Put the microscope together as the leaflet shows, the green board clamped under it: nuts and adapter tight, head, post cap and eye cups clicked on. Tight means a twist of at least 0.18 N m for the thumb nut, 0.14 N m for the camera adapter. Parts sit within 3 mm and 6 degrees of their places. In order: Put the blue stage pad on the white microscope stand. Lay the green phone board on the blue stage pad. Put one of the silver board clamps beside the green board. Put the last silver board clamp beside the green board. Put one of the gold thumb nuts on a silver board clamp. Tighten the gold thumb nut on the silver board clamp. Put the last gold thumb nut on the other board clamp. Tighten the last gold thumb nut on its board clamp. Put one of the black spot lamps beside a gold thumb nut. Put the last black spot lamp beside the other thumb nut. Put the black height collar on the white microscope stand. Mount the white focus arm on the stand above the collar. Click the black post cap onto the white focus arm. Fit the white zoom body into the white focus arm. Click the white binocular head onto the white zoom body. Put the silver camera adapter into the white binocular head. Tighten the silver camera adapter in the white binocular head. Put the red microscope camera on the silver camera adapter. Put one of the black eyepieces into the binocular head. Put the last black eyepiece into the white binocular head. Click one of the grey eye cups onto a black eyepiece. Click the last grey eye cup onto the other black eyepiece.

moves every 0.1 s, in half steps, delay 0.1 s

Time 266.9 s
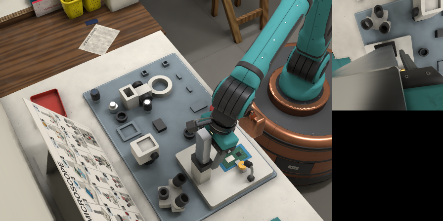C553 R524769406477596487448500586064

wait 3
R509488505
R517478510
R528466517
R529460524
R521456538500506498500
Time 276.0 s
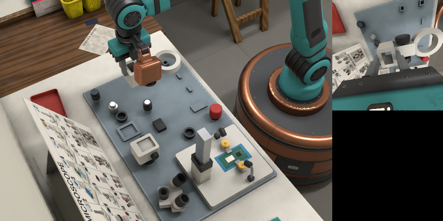C553 R472746467500600501586500552043

R546406452
R546406450
R547414446
R551420441
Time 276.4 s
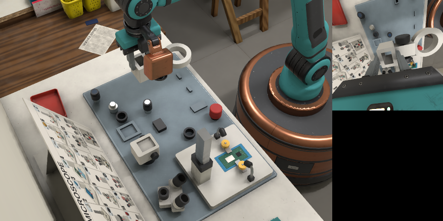C553 R480730458500600501586500552043

R554432435
R557442428
R562460419
R566474417
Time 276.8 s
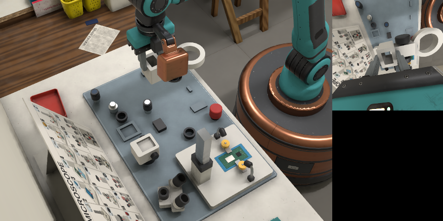C553 R489719446500600501586500552043

R568486415
R566494417
R566496417
R566496415
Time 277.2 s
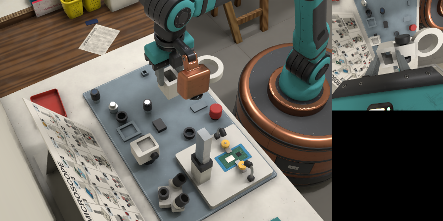C553 R501717431500600501586500552043

R566496415
R564498415
R560498420
R557496424
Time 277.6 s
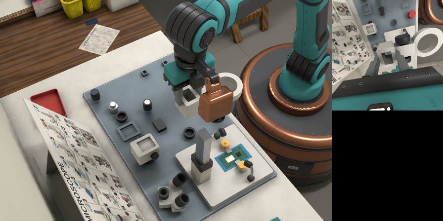C553 R512717416500600501586500552043

R548502437
R538510451
R523520473
R513524490
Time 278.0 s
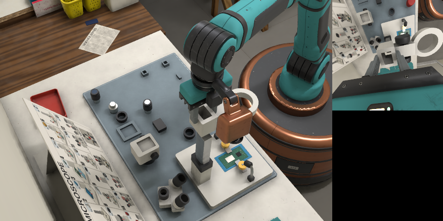C553 R520719405500600501586500552043

R504524501
R501520504
R501512504
hold
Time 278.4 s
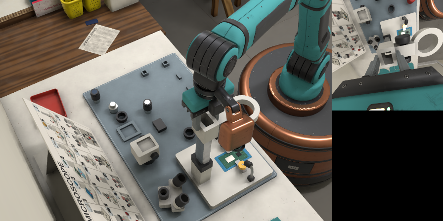C553 R521724404500600501585500552043

hold
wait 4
R501494506
hold
hold
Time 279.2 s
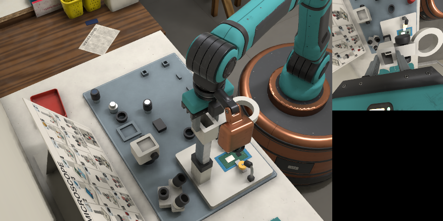C553 R521725404500600501585500552043

R501494504
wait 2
R501496504
R501500504
hold
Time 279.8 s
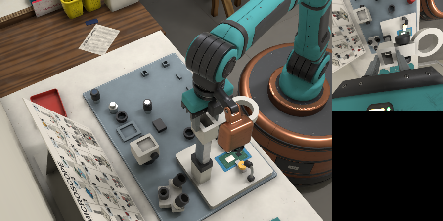C553 R521725404500600501585500552043

hold
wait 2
R504494501
hold
hold
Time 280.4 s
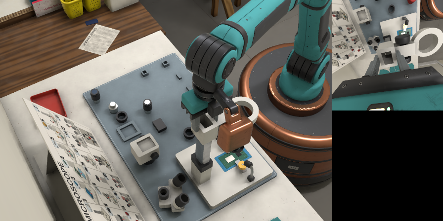C553 R521726404500600501585500552043

R502494504
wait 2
R502496504
hold
R503498506
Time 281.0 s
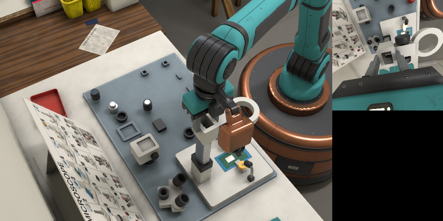C553 R521726404500600501585500552043

R503498506
hold
hold
hold
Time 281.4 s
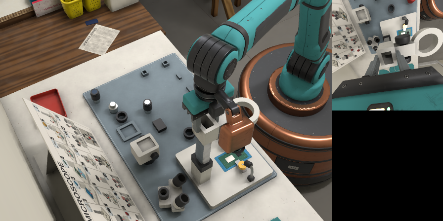C553 R521726404499600500586500552043

hold
R500494502
hold
R500496502
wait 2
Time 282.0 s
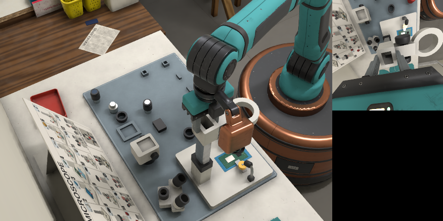C553 R521727404500600501585500552043

hold
R502502504
R502508504
R502514504
R502514504
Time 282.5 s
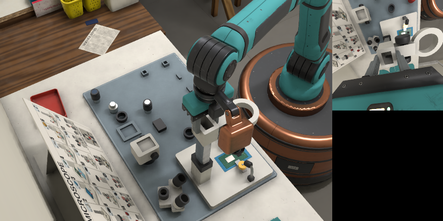C553 R521728404499600500586500552043

R503512506
R503512506
hold
R503500506
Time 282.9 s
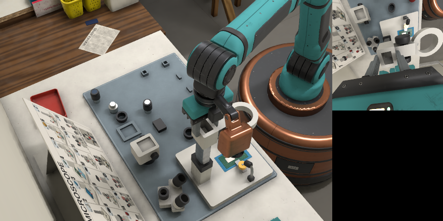C553 R521731404499600500586501552043

hold
hold
R503502506
R503512506
R501522504
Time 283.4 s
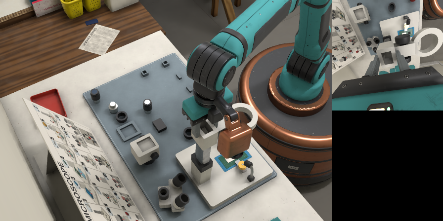C553 R521732404499600500586501552043

R501524504
R502526504
R502528504
R502530504502500498500
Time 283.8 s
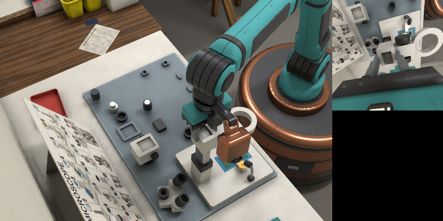C553 R521737404500600500586500552043

R502532504
R502532504
R502534504
R501530504
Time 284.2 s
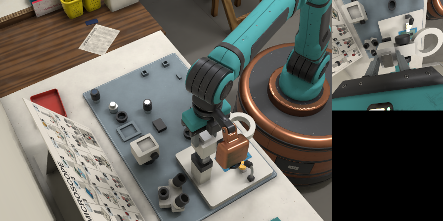C553 R521744404500600501586500552043

R501530504
R501528504
R499528504
R499524504
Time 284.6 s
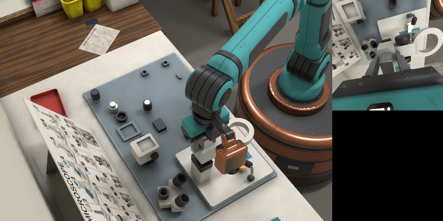C553 R521750404500600501586500552043

R499518504
R501510504
R501508504
hold
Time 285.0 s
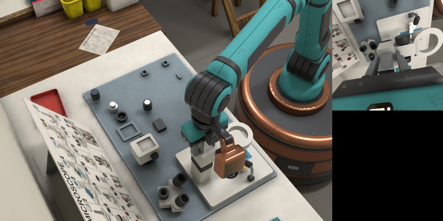C553 R521755404500600501586499552043

hold
hold
hold
R501496504500500500514
hold
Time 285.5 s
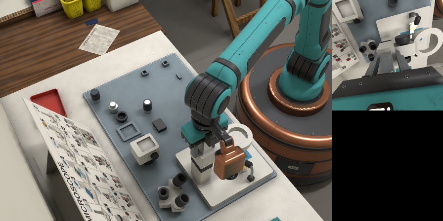C553 R521756404500600501586499552043

hold
hold
hold
hold
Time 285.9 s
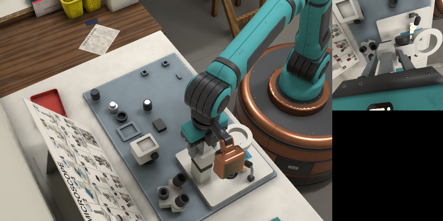C553 R521756404500600501586500552057

R502484504
R502470504
R502450504
R499440504
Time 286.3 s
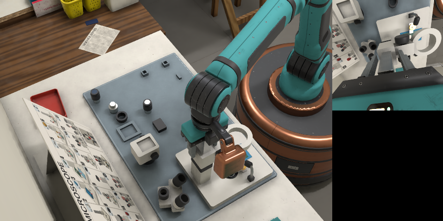C553 R521754404500600501586499552057

R490436517
R478444535
R465462561
R455482576
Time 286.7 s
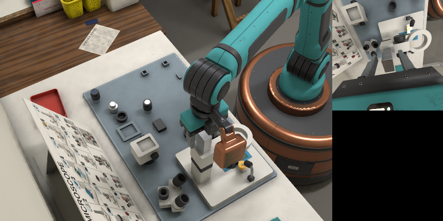C553 R520744407500600501586499552057

R447494589
R441494592
R439494594
R441498594500500502503
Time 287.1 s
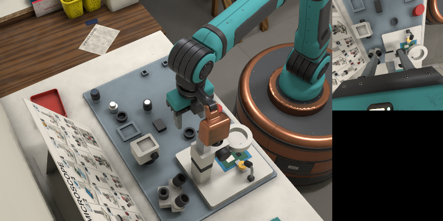C553 R511742420500600500585499552057

R443508594
R447518591500500502491
R452540583
R459564570500500500494
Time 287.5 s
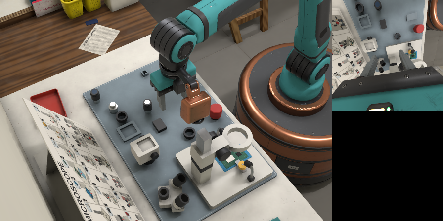C553 R500743436500600500585500552053

R465582555
R471592544500500500497
R478592535
R481590529
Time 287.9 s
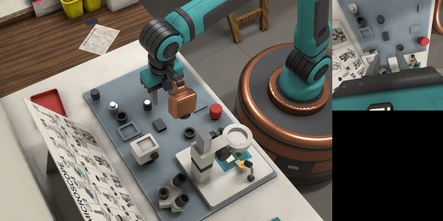C553 R493756447500600500586500552044

R487580522
R490572513
R495562509
R499554504500500502503
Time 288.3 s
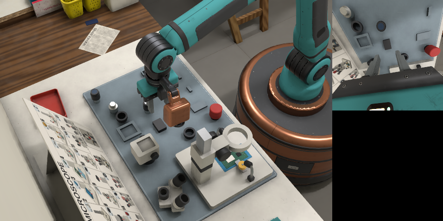C553 R490772451500600500586500552044

R502550504
R502546500
R502546500
R504542499500500500503
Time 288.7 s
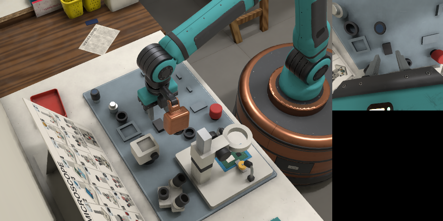C553 R490782451500600500586500552044

R506538499500500500495
R506530499
R502518500
hold
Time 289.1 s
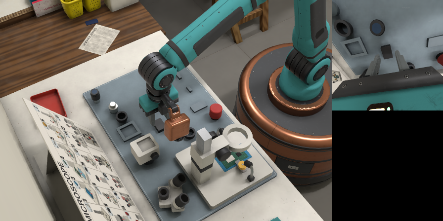C553 R491789451500600501586500552042

hold
R502498502
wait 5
R502498498
hold
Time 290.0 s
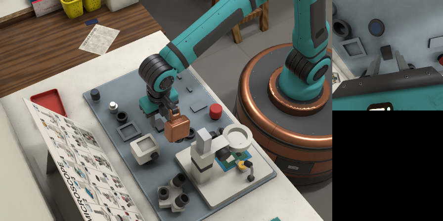C553 R491790451500600500586500552042

hold
hold
hold
R500508502500500500503
R500518502500500500497
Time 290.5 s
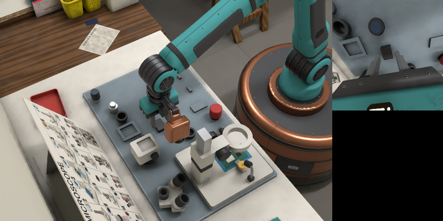C553 R491790451500600501586500552042

R498526502
R500524502
R500514500
R500506500
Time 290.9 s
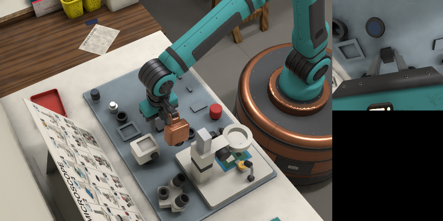C553 R490795451500600501586500552039

hold
hold
hold
R502496502500500500461
hold
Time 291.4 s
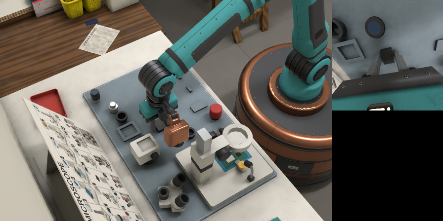C553 R490795451500600501586500552039

hold
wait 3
R500484502
R500468502
R501450504
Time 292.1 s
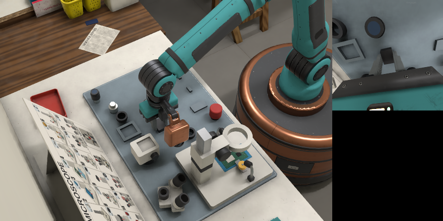C553 R490795451500600501586500552029

R501438504
R502424502
R506410497
R507400493
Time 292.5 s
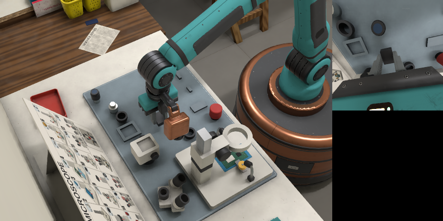C553 R490785451500600501586500552029

R509394491
R509390491
R509388491
R511386493
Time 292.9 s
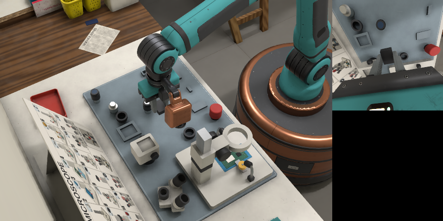C553 R491767450500600501586500552029

R511386491
R516390480
R520400467
R534418447
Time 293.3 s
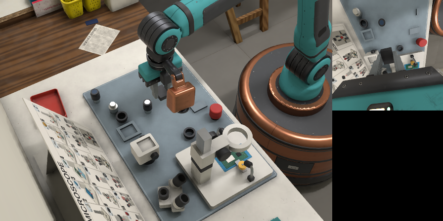C553 R493748448500600500586500552029

R546436432
R556452420
R562460415
R562464414
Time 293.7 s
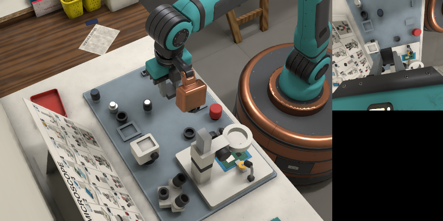C553 R500735437500600501586500552029

R559466412
R558472414
R556476416
R553484423
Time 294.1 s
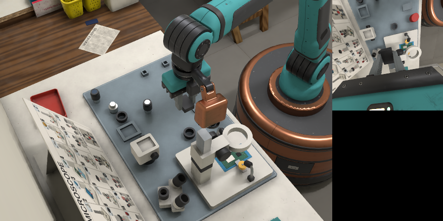C553 R511730421499600501586500552029

R547490429
R537502443
R527514456
R517522476
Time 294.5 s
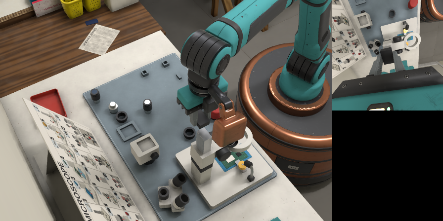C553 R519728408500600501586500552029

R511524489
R504524498
R502522502
R500516502
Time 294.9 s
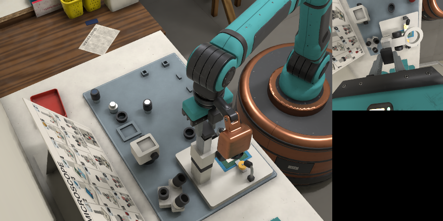C553 R521733404500600501586500552029

hold
hold
R501496504
hold
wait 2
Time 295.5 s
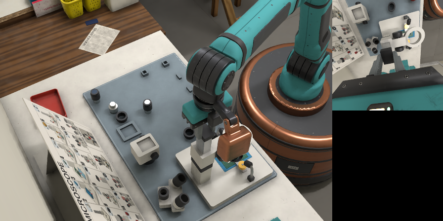C553 R521735404500600501586500552029

hold
R501496504
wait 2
R501498504
R501500504
R499504504
hold
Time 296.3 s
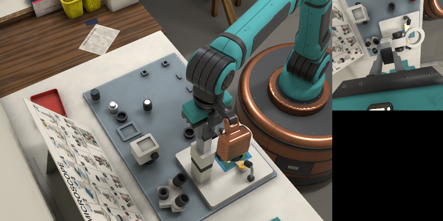C553 R521735404500600501586500552029

R500502502
hold
hold
hold
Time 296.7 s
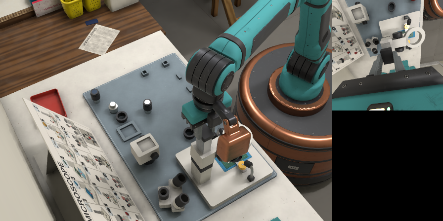C553 R521736404500600501586500552029

R502496502
hold
R502498502
R500498502
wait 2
R500500502
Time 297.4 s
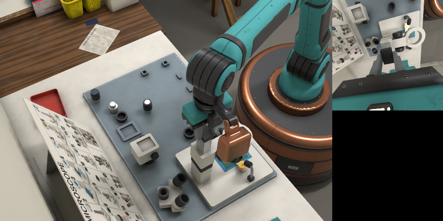C553 R521736404500600501586500552029

R500504502
R500506502
R498506502
R501504504
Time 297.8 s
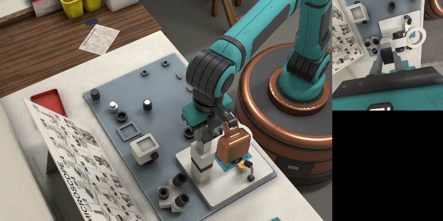C553 R521737404500600501586500552029

R501504504
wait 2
R500502502
R500504502
R500506502
hold
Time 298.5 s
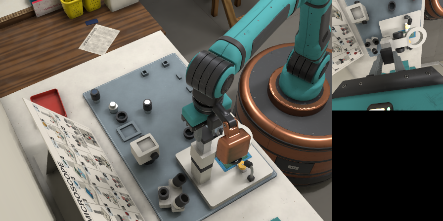C553 R521738404500600501586500552029

hold
R501508504
R501510504
R501512504
R501512504
hold
hold
R501508504
R501504504
R499500504
R499496504
R501494504
R501492504
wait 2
R501492504500500500515
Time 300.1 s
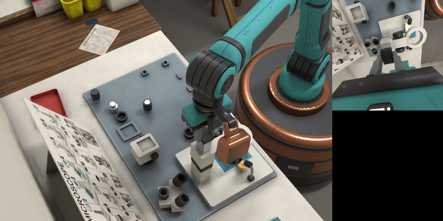C553 R521738404500600501586500552029

R501494504
hold
hold
hold
